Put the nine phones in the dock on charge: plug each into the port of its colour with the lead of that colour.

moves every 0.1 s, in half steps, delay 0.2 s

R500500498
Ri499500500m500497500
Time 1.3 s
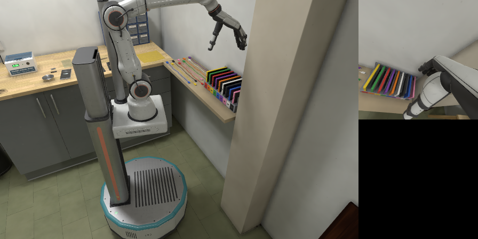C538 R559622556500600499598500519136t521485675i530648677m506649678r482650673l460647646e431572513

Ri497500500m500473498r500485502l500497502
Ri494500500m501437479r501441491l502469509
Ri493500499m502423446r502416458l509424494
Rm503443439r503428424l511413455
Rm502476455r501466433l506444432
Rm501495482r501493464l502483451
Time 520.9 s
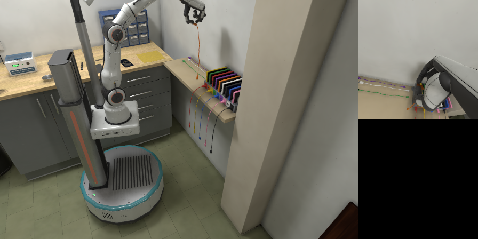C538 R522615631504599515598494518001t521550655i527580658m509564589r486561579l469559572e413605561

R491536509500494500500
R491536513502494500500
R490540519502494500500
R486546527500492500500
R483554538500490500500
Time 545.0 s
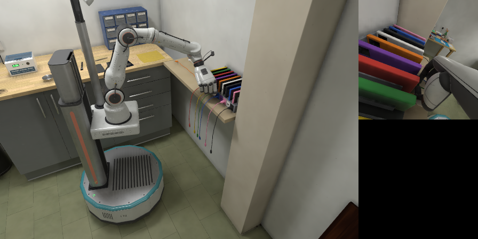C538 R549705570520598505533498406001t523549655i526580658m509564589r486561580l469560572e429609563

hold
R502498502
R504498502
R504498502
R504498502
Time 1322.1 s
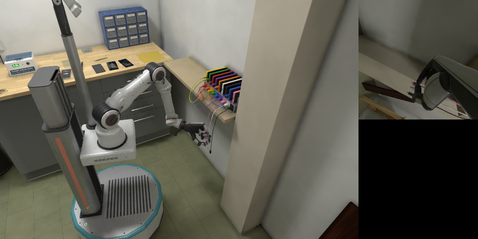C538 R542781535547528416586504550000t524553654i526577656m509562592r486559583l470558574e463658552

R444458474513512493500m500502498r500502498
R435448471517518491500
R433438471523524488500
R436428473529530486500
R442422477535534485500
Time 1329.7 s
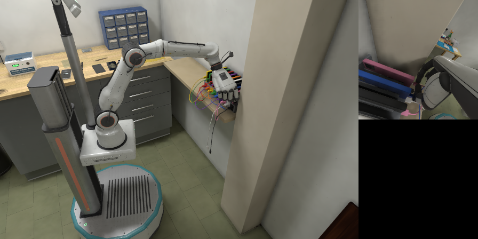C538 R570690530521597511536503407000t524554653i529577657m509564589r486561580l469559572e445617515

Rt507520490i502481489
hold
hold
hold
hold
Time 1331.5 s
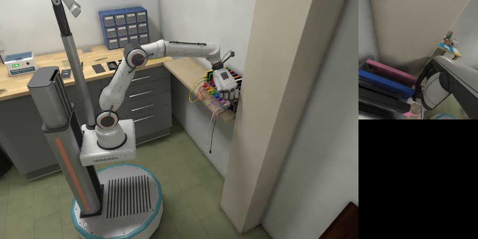C538 R571690531520597511536503407000t523554654i526578658m509564589r486561580l469559572e447618516

R500500502t504510495i502490494
R496500498t501500500i500499500
R494498498t500499500i500501500
Rt500498500i500502500
R494498498t500498500i500502500
R492496499t500497500i500503500
R490492497t500494500i499506499m500499506r500500504l501498503
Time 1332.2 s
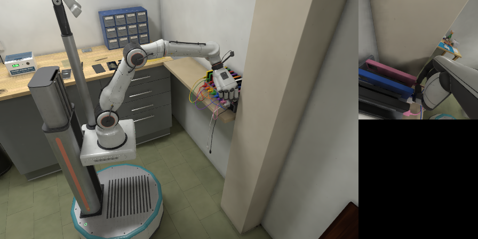C538 R571690531520597510536502407000t524553654i526579658m509564589r486561580l469559572e446617516

R490490495t500496501i499503499m500499508r500499505l501497504
R489484493t500495501i499505499m500498510l501497508
R489482493t501499501i500502500m500500503r500497508
R492482495m500500503r500498507
R492486495m500500503r500498506l500500502
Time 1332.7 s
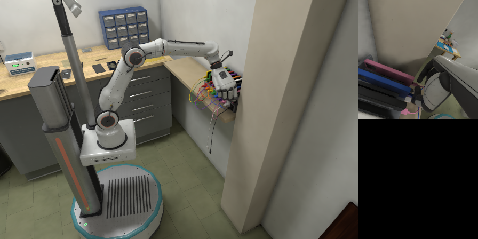C538 R569688531520597510536502407005t524547654i525585657m509562597r486560584l470556577e444616515

R483486493m500500503r500500503l500500503
R471484488498500498500t500498500i500502500m500500503r500500503
R451482484496500498500t500497500i500503500m500500503
R432484479494502498500l501500502
R412494475490500499500m500500503l501500501
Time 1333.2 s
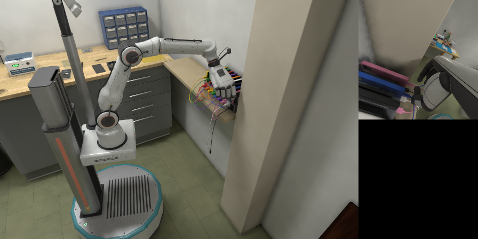C538 R565684529521597510536501407007t525547655i525587657m509562601r486557592l469556583e439613513

R397508472488498501500
R387524473486496503500
R383538473484494503500
R392554479482490505500
R404568484479486510500
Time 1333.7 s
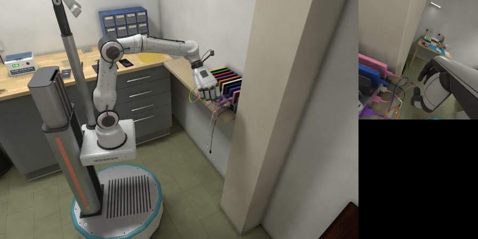C538 R541685521522597501537493408011t525544655i525590657m509562605r486557594l470556585e419605506

R421578490473480514500
R438582497469476517500
R456588502465472517500
R470590506461468517500
R479594510459466519500
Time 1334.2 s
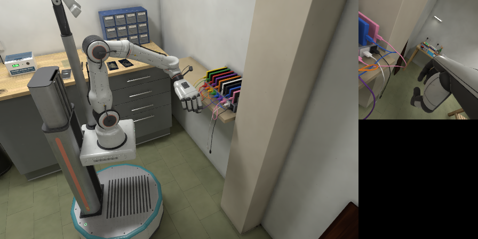C538 R517703517517597483553476418011t525544655i525590657m509562605r486557594l470556585e407604502

R485596511457464520500
R491594513457464520500
R493596513457462520500
R499594512459462519500
R505590510459464517500
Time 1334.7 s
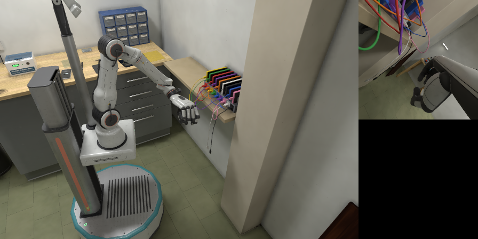C538 R512728518512586450579461453011t525544655i525590657m509562605r486557594l470556585e422608516

R511580509463466515500
R515572509467470515500
R515556507475476512500
R517544507481480510500
R512526503488486505500
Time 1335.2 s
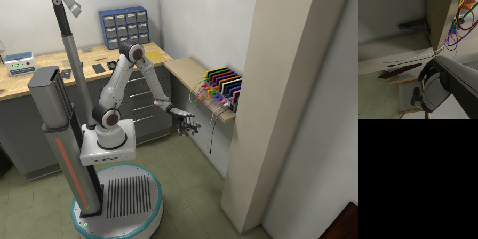C538 R514750520520564426594465496011t525544655i525590657m509562605r486557594l470556585e440622536

R508516499494492502500
R502506500498496502500
hold
hold
hold
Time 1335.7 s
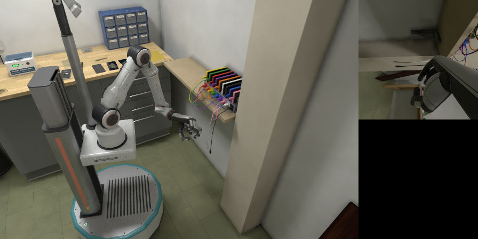C538 R518757521526556421595471510011t525544655i525590657m509562605r486557594l470556585e446629542

hold
R506506502496496500500
R512518505492492503500
R523536512485486507500
R534550519477480510500
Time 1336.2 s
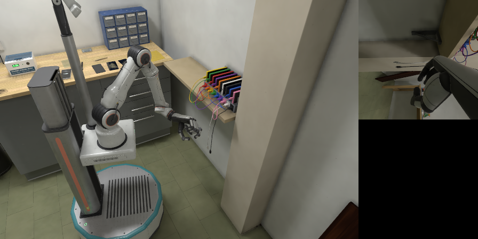C538 R518758521527555421595471513011t525544655i525590657m509562605r486557594l470556585e446630542

R546566526469472513500
R550574528465470515500
R546568524469472513500
R540558521473474512500
R527540514483480507500
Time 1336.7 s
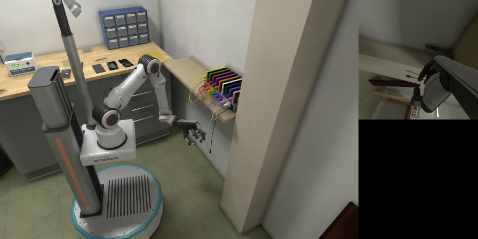C538 R530773528539536415592489538011t525544655i525590657m509562605r486557594l470556585e457646550

R517526509490486505500
hold
hold
hold
hold
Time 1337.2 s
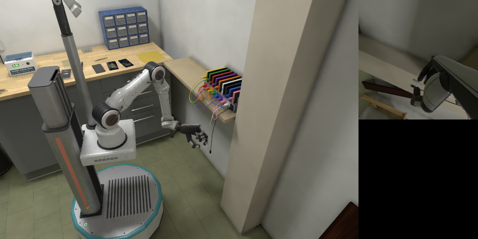C538 R536781531548527417587499550011t525544655i525590657m509562605r486557594l470556585e462658553

hold
R506498496
R513496493
R521496488
R527494488500498500500
R525496482
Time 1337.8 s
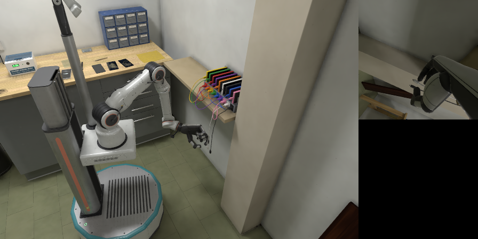C538 R538780530548528417587499550011t525544655i525590657m509562605r486557594l470556585e463657552

R518498478
R510498481
R505498486
R501498492
hold
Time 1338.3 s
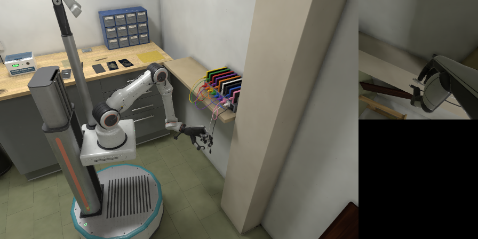C538 R543780526549528417586499550011t525544655i525590657m509562605r486557594l470556585e467657547

hold
Rt500504500i500496500
Rt500506500i500494500
hold
Ri501494500
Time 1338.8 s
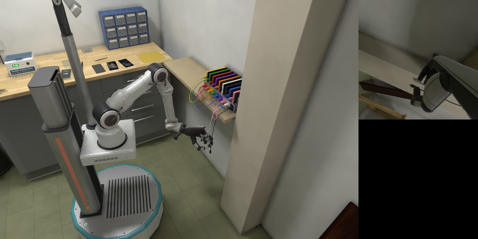C538 R544780526549528417586499551008t525546655i525588657m509562605r486557594l470556585e467657547

Rt500502500i501494500
Rt500502500i501494500
Rt499503500i500494500
Rt499504500i500494500
Rt500501499i500497498
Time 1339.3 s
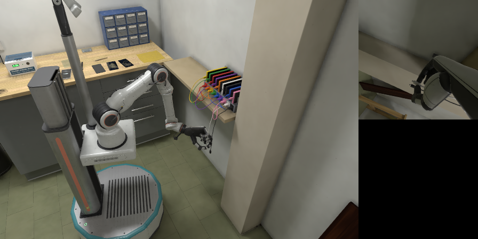C538 R544780526549528417586499551000t525551655i526579658m509562605r486557594l470556585e467657547

Rt502506496i502493495m500500497r500500497l500500497
Rt502511494i502489492m500499495r500500496l501500496
Rt502513494i502488493r500500496
Ri502488493m500500495r500500496l501501496
Rt502512495m500500495r500500496
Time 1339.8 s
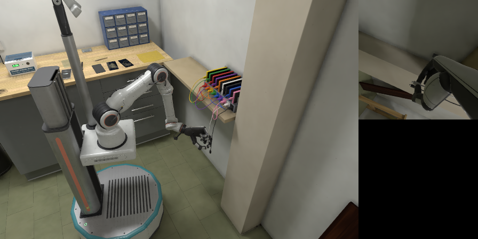C538 R544780526549528417586499551000t524553654i526576656m509561602r486557591l470556581e467657547

Rr500500496l501501497
Rm500500496r500501496l500501497
Rm500500496r500501496l500501497
Rt501509496i502491495
Rt501503499i501497499m500500501r500500501l501499501
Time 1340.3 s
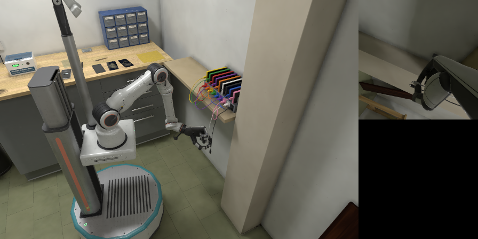C538 R544780526549528417586499551000t524553654i526576656m510561595r486557585l470557576e467657547

Rt500499500i500501500m500500503r500499503
Rt500499500
Rt500498499i499501499l500500501
Rt500498499i499502499
Rt500495500i499506499m500500502r500500501l500500502
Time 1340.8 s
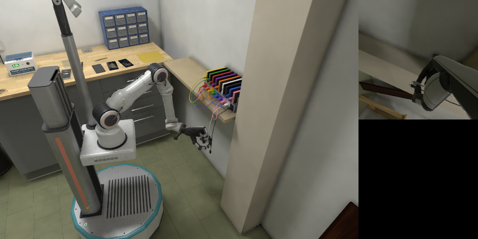C538 R544780526549528417586499551000t524551654i526578657m510561596r487557586l470557577e467657547

Rt500495501i499507500m499500503r500500503l500500502
Rt500497501m499500507r499501505l501498504
Rt500501501m499500507r499501505l501498504
Rm500500503r499500503
Rm500501503r500500503l500500502
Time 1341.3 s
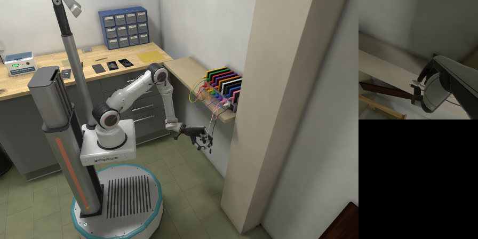C538 R544780526549528417586499551006t524546654i525586656m509561601r486557590l470555581e467657547

Rl500501502
hold
R498498500
R496498502
R496498504
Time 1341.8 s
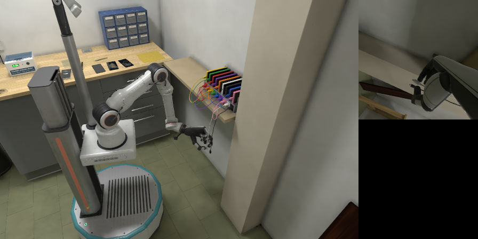C538 R544780526549528417586499551005t524548655i525586656m509562605r486557594l470556584e467657547

R497498506
R497498506
R496500504
hold
hold
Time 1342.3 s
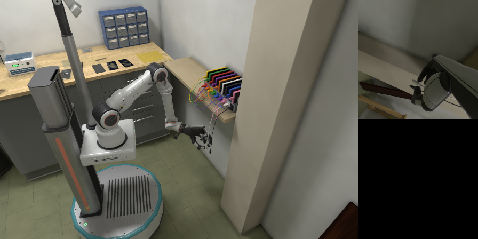C538 R543780527549528417586499551005t524548655i525586656m509562605r486557594l470556584e466657548

Rt500502500i500497500
Rt500505500i500495500
hold
Rt500504500i501495500
Rt500503500i501495500
Rt500503500i501495500
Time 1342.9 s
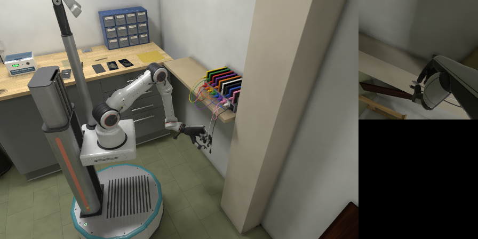C538 R543780527549528417586499551000t524552655i526582657m509562605r486557594l470556584e466658548

Rt500500499i500498499
Rt501505496i501494496m500500497r500500497l500500498
Rt502510493i502490493m500499495r500500496l501500496
Rt502512494i502489494r500500496l501501496
Rt502512495i502489494m500500495r500500496l501501496
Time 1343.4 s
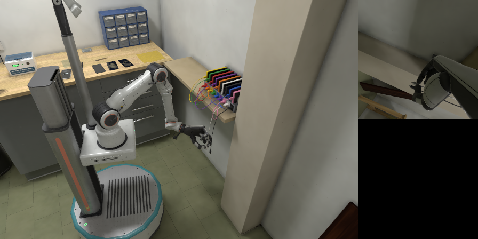C538 R543780527549528417586499551000t524554654i526579656m509562604r486557592l470556583e466658548

Rm500500495r500500496l501501496
Ri502488494r500500496
Rm500500496r500501496l500501497
Rm500500496r500501496l500501497
R498496498
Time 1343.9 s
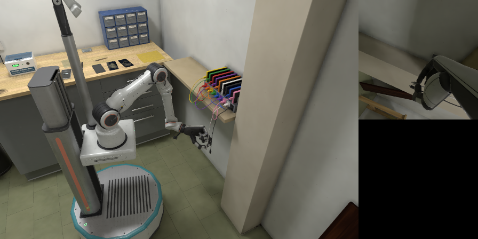C538 R543780527549528417586499551000t524555654i527578656m509561596r486557586l470557577e466658548

R494492497500502500500m500501496r499501496l500501497
R485488493504504498500
R473480488508506495500
R460470483510508495500m500502498r500502499l500501499
R450456478515514493500
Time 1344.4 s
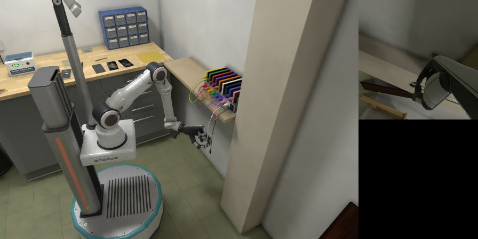C538 R541779527548529417587497549000t524555654i526578657m509562590r486558581l469559573e466656548

R444446476521520490500
R442434477527526488500i502488493r499502499
R442428477531530487500
R446420478537534485500
R452416482541538483500
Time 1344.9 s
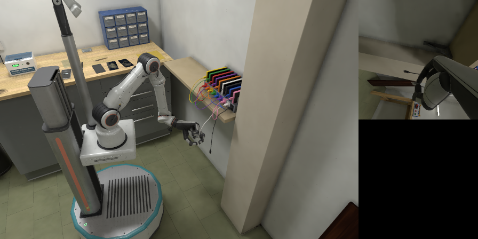C538 R526766521537542417593482532000t524555654i526578656m509564589r486561580l469560572e457642546

R461412485543540482500
R467412489543540482500
R473408492545542480500
R480406496545542480500
R486402499545540482500
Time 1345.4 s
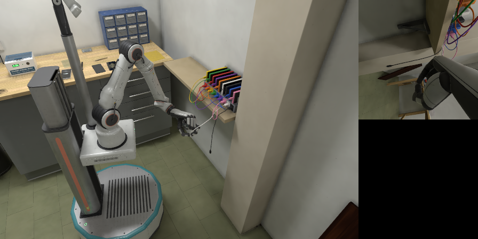C538 R514745517520569430592463490000t524555654i526578656m509564589r485561579l469560572e439620533

R492402503545540482500
R498400504545542482500
R504400506545540482500
R507400509543538482500
R511400511541538483500
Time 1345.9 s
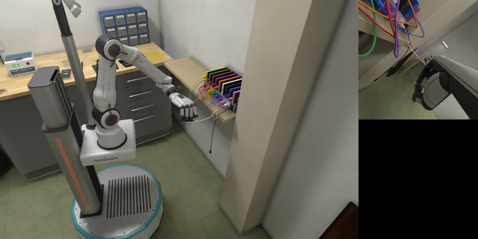C538 R511721519513590459573464442000t524555654i526578656m509564589r485561579l469560572e418606513

R524406518537534485500
R540408525535530487500
R557414533529524490500
R570424540523520492500
R582442551518516495500
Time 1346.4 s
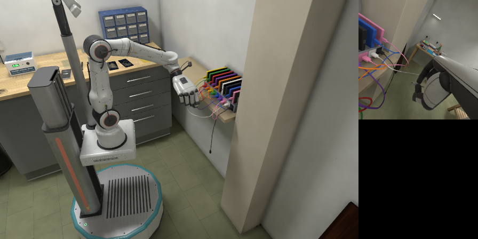C538 R518696526518598490546482413000t524555654i526578656m509564589r485561579l469560572e408604503

R589458559514512499500
R587478561512506503500
R579492558510504503500
R566506551508502503500
R556514546506500503500
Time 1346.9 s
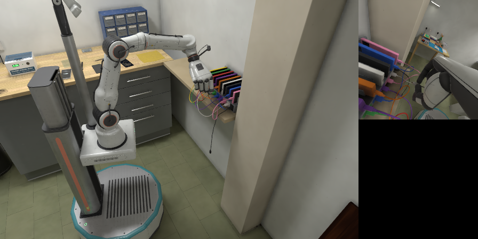C538 R540684542518598502534495406000t524555654i526578656m509564589r485561579l469560572e425608513

R541516533506500502500
R526512520
R513506509
R506504503
hold
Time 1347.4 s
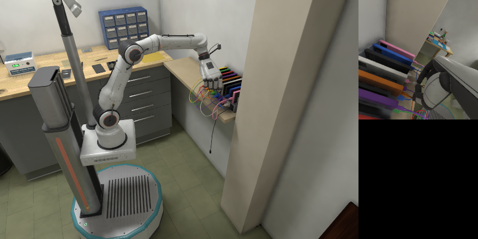C538 R552687552515599505533500406000t524555654i526578656m509564589r485561579l469560572e440616523

hold
R498498498
hold
hold
hold
R504502500
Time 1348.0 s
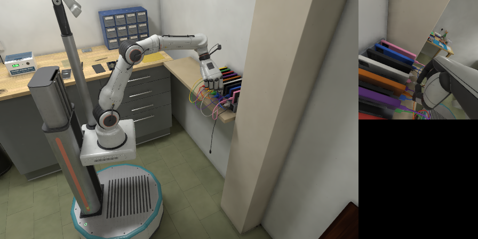C538 R552688553515599506533501406000t524555654i526578656m509564589r485561579l469560572e441617523

R510506501500500502500
R514508503500498504500
R512506503
R506502502
R500500498500500500500
hold
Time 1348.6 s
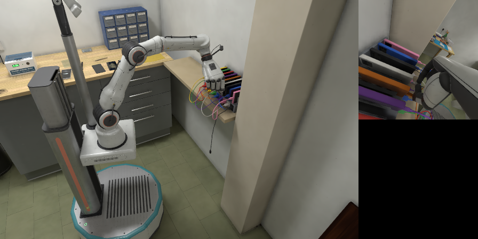C538 R555690554513599506534501406000t524555654i526578656m509564589r485561579l469560572e444619525

hold
hold
R502498500
R504498500
R504498500
R504498500
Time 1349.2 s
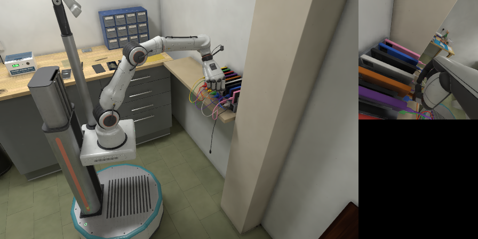C538 R556690554513599506534501406000t524555654i526578656m509564589r485561579l469560572e444619525

hold
hold
Rt503511495i503487492
hold
hold
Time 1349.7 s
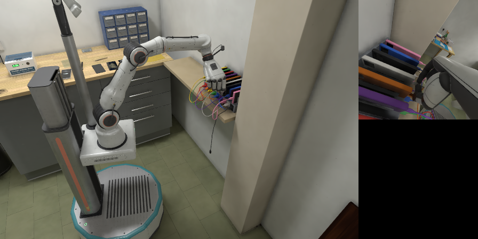C538 R557690554513599506534501406000t524555654i526578656m509564589r485561579l469560572e445620525

R500500500t503516493i503483489
R502500500t504517492i503482488
R504500502t504519491i504481488
R504502502
hold
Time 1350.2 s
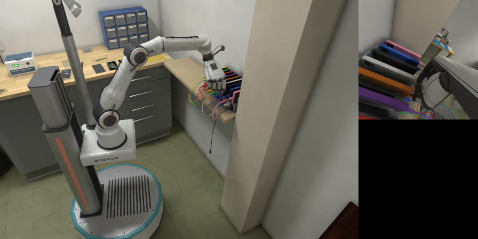C538 R557690554513599506534501406000t524555654i526578656m509564589r485561579l469560572e445620525

hold
hold
hold
hold
R504502502
R506502502
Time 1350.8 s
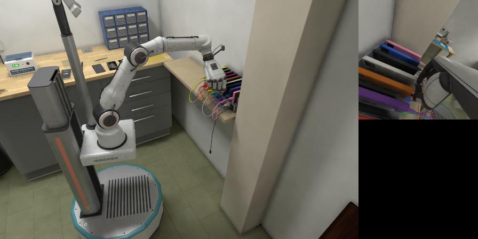C538 R557690555513599506534501406000t523555654i526578656m509564589r485561579l469560572e446620525

R510502503
R512502505
R510502505
R508502503
hold
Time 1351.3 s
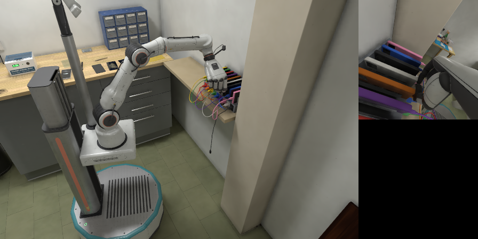C538 R559690555513599506534501406000t522555654i526578656m509564589r485561579l469560572e447621526

hold
hold
R500502502498500500500
hold
Rt503518490i503485492
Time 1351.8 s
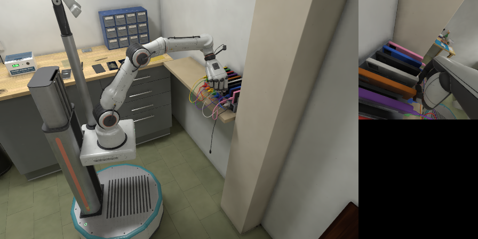C538 R560690555513599506534501406000t522554656i526577655m509564589r485561579l469560572e448622527

Rt503516492i503486494
Rt503517490i503484492
hold
Rt504518490
Ri503484491
